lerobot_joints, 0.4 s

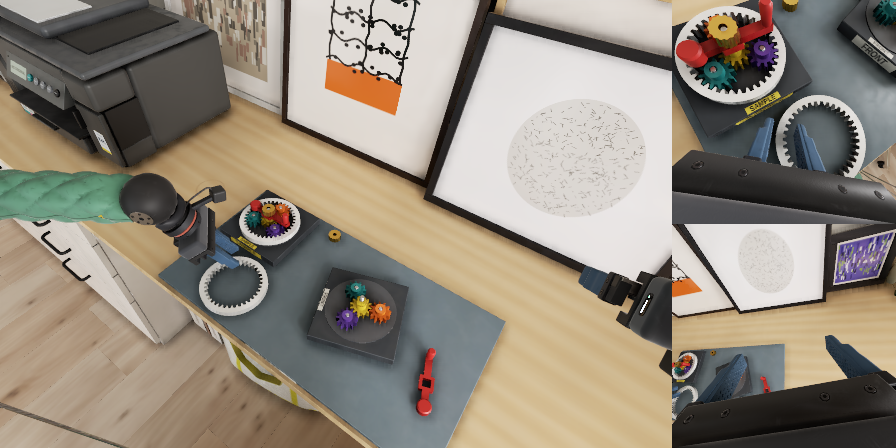R joints 8 79 -17 131 -128 47 37, 663 -407 358, 70 25 -67, 28 -96 -6, 110. L joints 1 46 -39 125 -153 62 17, 535 180 36, 42 -30 -86, -58 -81 0, 30. Torso joints 844. Camera 294 -309 685, 52 44 -73, 68 -74 3
{"right_j1.pos": 8.3, "right_j2.pos": 78.9, "right_j3.pos": -17.2, "right_j4.pos": 130.6, "right_j5.pos": -127.8, "right_j6.pos": 47.4, "right_j7.pos": 37.2, "right_grip.pos": 100, "left_j1.pos": 1.5, "left_j2.pos": 46.3, "left_j3.pos": -38.9, "left_j4.pos": 125.4, "left_j5.pos": -153.5, "left_j6.pos": 62.3, "left_j7.pos": 17.0, "left_grip.pos": 27, "t1.pos": 843.8}

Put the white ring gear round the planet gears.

{"right_j1.pos": 8.3, "right_j2.pos": 78.8, "right_j3.pos": -17.2, "right_j4.pos": 130.6, "right_j5.pos": -127.8, "right_j6.pos": 47.4, "right_j7.pos": 37.2, "right_grip.pos": 100, "left_j1.pos": 1.4, "left_j2.pos": 45.8, "left_j3.pos": -39.2, "left_j4.pos": 124.2, "left_j5.pos": -153.9, "left_j6.pos": 61.6, "left_j7.pos": 16.6, "left_grip.pos": 8, "t1.pos": 843.9}
